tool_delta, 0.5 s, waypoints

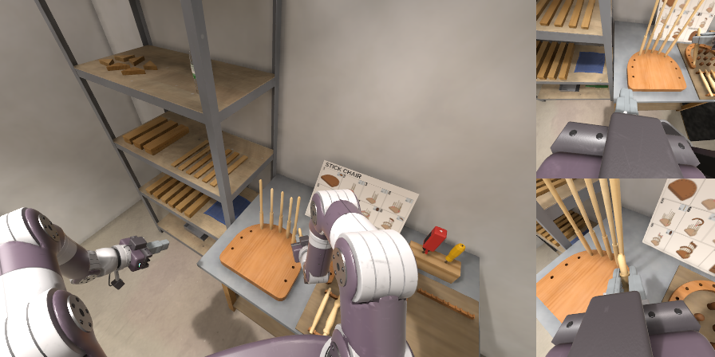R 126 790 505, -6 55 83, 98 -13 15, 15. L -341 701 423, 53 57 63, 75 3 -66, 0. Base. Camera 1774, 0 69 73, 100 0 0

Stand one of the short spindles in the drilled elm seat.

R593347592527560504485 L500500500500500500501 B500500500
